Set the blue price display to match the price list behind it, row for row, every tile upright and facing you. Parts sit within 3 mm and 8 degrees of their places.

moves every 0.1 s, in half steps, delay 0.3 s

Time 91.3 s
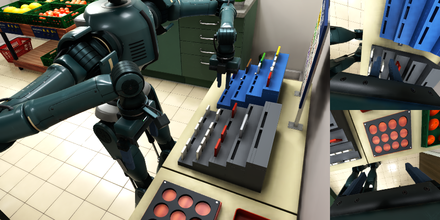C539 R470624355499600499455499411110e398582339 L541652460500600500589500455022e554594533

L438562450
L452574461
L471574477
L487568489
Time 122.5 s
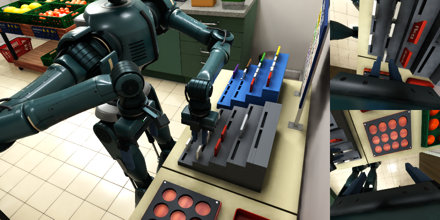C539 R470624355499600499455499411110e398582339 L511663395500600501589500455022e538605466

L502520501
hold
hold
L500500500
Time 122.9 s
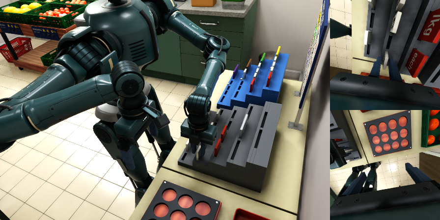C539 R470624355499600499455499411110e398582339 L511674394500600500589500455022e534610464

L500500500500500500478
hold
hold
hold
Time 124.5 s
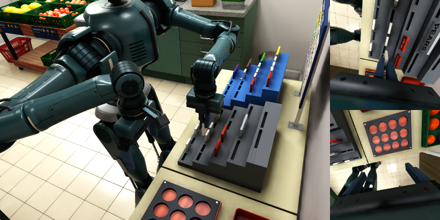C539 R470624355499600499455499411110e398582339 L518650407500600499589499454007e545601474

L555508589
L554510591
L554510591500500500500
L553512588
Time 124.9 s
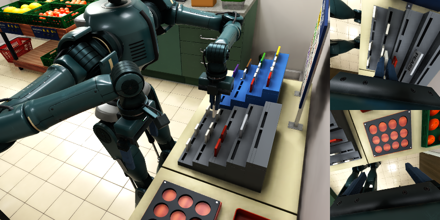C539 R470624355500600499455499411110e398582339 L530649427500600500589500454007e554600495

L555512589
L555512589
L556512591
L556512591
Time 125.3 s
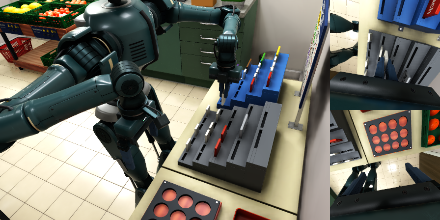C539 R470624355500600499455499411110e398582339 L542651447500600499589500455007e556600518

L555512589
L555512589
L555510589
L553510588
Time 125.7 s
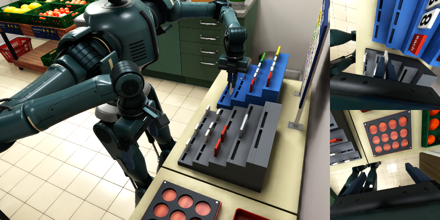C539 R470624355500600499455499411110e398582339 L554653467500600499589500454007e551598539

L552514585
L545516573499500497500
L536520560
L522524537
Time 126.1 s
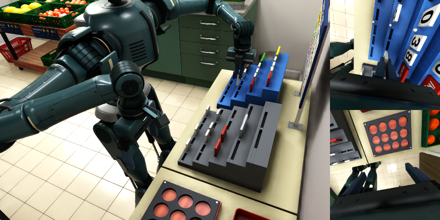C539 R470624355500600499455499411110e398582339 L565656486499600499589500454007e543596556

L511524519
L505516507
hold
hold
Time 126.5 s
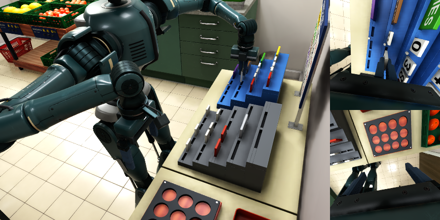C539 R470624355500600499455499411110e398582339 L572660497500600499589499454007e538594564

hold
L498510499
L497524501
L499532502
L500530500
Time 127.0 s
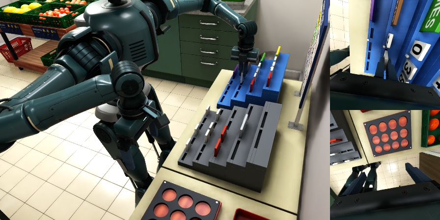C539 R470624355499600499455499411110e398582339 L572662498501600499589499454007e537595564

L500518500
hold
hold
hold
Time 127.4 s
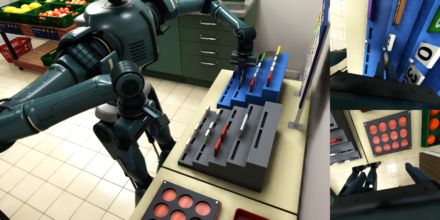C539 R470624355499600499455499411110e398582339 L572668498501600499589499454007e537596563

L498500499500500500515
hold
L500500500
hold
hold
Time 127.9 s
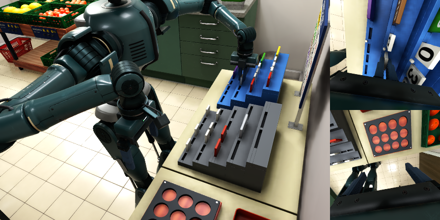C539 R470624355499600499455499411110e398582339 L572668498501600499589499454012e538597563

hold
L500490500
L500474500e503484499
L495454496
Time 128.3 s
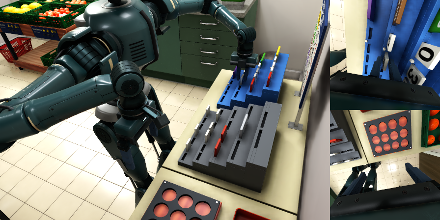C539 R470624355499600499455499411110e398582339 L572668498501600499589499454022e538597563

L484436488
L463438471
L440458449502500501500
L425484435
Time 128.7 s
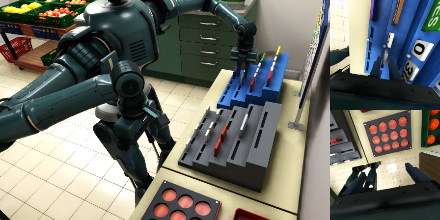C539 R470624355499600499455499411110e398582339 L571661497501600499589499455022e538594563

L420506432
L419520434
L419526434
L420530432
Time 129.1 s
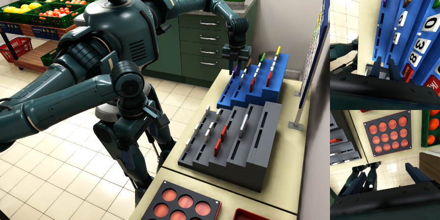C539 R470624355499600499455499411110e398582339 L558654486501600500589499454022e541594560

L421534433
L425544439502500501500e524538418
L433556445
L451564459
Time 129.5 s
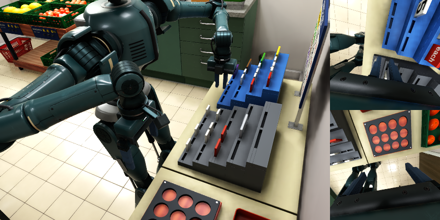C539 R470624355499600499455499411110e398582339 L540660471501600500589499454022e547600548

L471570477
L488562492
L496546498
L500528500
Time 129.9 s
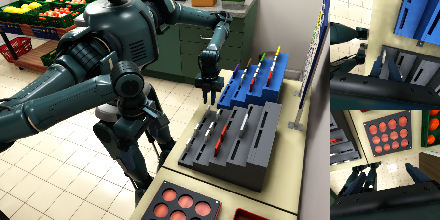C539 R470624355499600499455499411110e398582339 L528672460501600501589500454022e550610532

L502510501
hold
L500500500
hold
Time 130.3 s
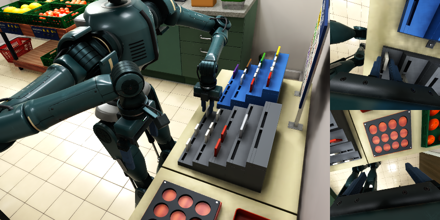C539 R470624355499600499455499411110e398582339 L527681460501600501589500454022e549615530

hold
hold
L500500500500500500478
hold
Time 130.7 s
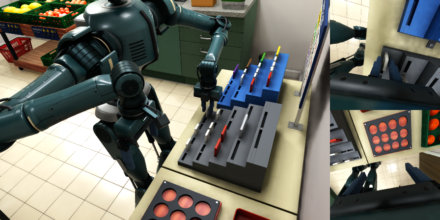C539 R470624355499600499455499411110e398582339 L527681460501600501589500454022e549615530

hold
hold
hold
hold
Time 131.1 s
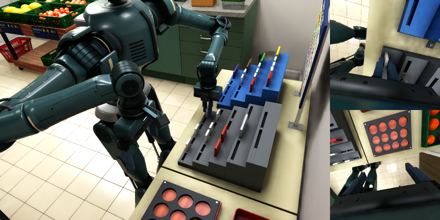C539 R470624355499600499455499411110e398582339 L527681460501600501589500454008e549615530

L500496500
L500480500
L502462501
L505440504
L515426510
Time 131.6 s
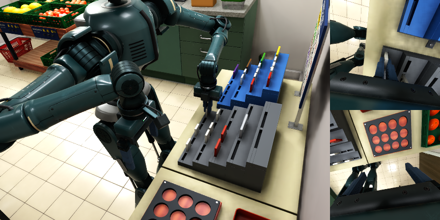C539 R470624355499600499455499411110e398582339 L527681460501600501589500454007e549615530

L533422523
L551432536
L568450548
L576470555
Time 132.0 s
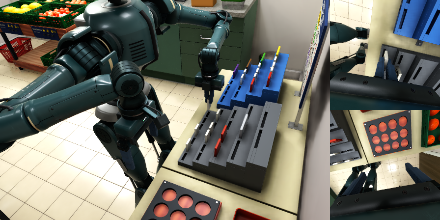C539 R470624355499600499455499411110e398582339 L529667461501600500589499454007e550610532

L581488557
L586496557
L583502558
L578506554
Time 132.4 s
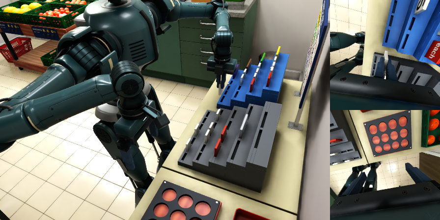C539 R470624355499600499455499411110e398582339 L544657472500600500589500454007e548600545

L566510548
L550516535
L532522522
L514522511
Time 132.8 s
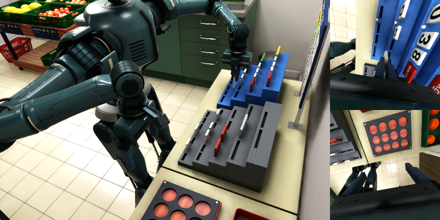C539 R470624355500600499455499411110e398582339 L562658485500600500589500454007e543597556

L505514504
hold
hold
L501510498
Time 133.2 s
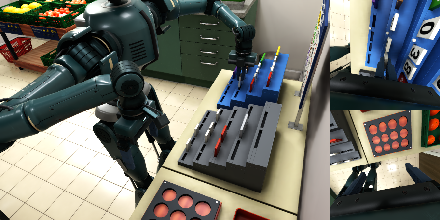C539 R470624355499600499455499411110e398582339 L567662489500600501589500454007e541597558

L501522498
L501530498e502504496
L501530498498500499500e502502496
L498518499
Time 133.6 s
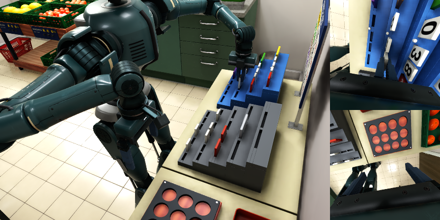C539 R470624355499600499455499411110e398582339 L568664489500600501589500454007e541597558

hold
hold
L500500500
L500500500500500500515
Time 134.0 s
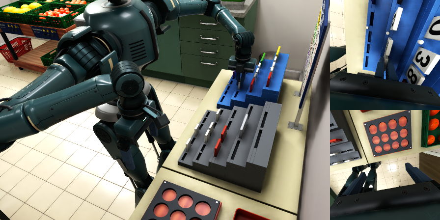C539 R470624355499600499455499411110e398582339 L568668489501600500589499454007e542598557

hold
hold
hold
L500498500
L500484500
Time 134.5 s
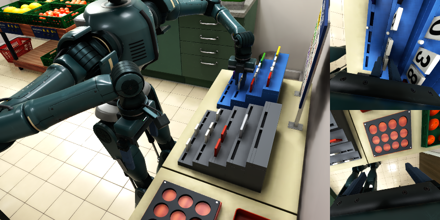C539 R470624355499600499455499411110e398582339 L567668489501600500589499454022e542598557

L499466497
L489452486
L478444467
L463456444
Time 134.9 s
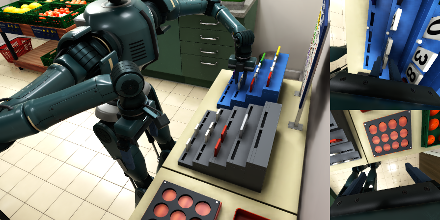C539 R470624355499600499455499411110e398582339 L567666489501600500589499454022e542598557

L450470425
L444484415
L443492412
L446494414
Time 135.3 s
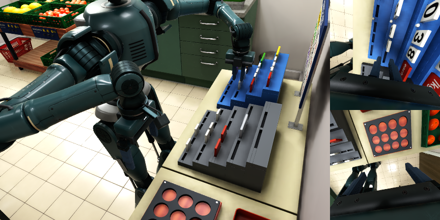C539 R470624355499600499455499411110e398582339 L561656480501600500589499454022e544596554

L447494412499500502500e528506409
L451494409e523506407
L453494408
L456494407
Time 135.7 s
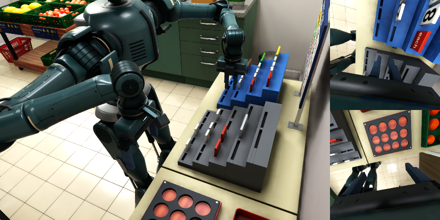C539 R470624355499600499455499411110e398582339 L549654460501600500589499454022e552600537

L460494405
L462494404
L467494404500500500500
L471494404
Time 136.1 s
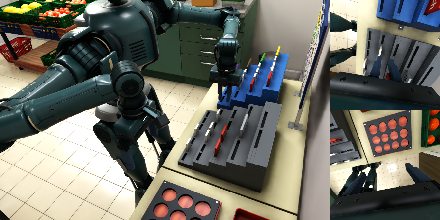C539 R470624355499600499455499411110e398582339 L540653440500600500589500455022e555601516

L473494400
L476498399
L477506400
L480522408
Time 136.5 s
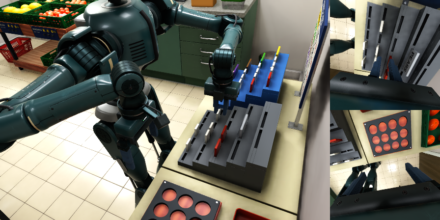C539 R470624355499600499455499411110e398582339 L533651419500600501589500455022e553602493

L482540422
L489554450
L496560476
L503552495
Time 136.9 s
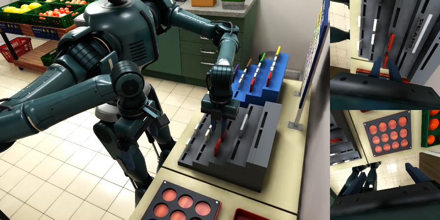C539 R470624355499600499455499411110e398582339 L528654398500600501589500455022e544601472

L500536500
L500520500
hold
hold
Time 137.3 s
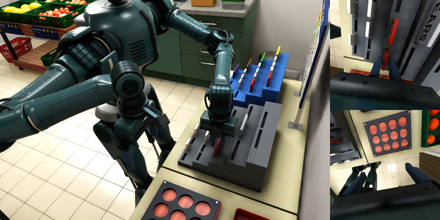C539 R470624355499600499455499411110e398582339 L527666393500600500589500455022e538605466

hold
L501500503500500500478
hold
L500500500
hold
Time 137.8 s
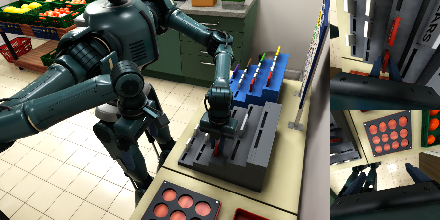C539 R470624355499600499455499411110e398582339 L527667393501600500589500455022e538607466

hold
hold
L500490500
L500476500
L501454503
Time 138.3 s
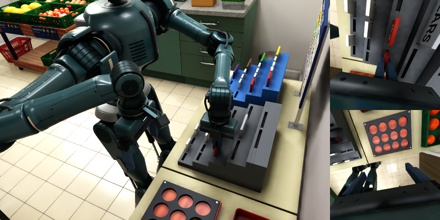C539 R470624355499600499455499411110e398582339 L527667393501600500589500455007e538607466

L502432505
L507420517
L516416532
L524422552
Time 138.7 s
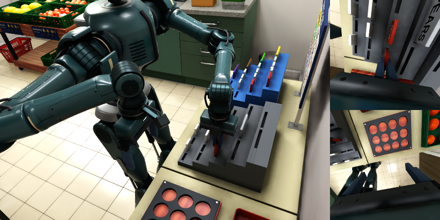C539 R470624355499600499455499411110e398582339 L527662393501600500589499454007e539604467

L531442573
L536466586
L540486593
L539504594e531512593
